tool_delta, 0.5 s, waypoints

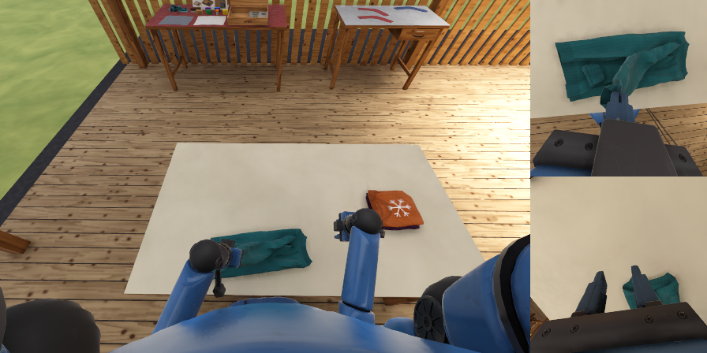R 279 768 298, -2 96 26, -8 26 -96, 40. L -98 727 193, 19 95 25, 97 -13 -20, 2. Base. Head -3 54. Camera 911, 0 81 58, 100 0 0

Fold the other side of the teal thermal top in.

R500500500500500500500 L500462533492495489499 B500500500
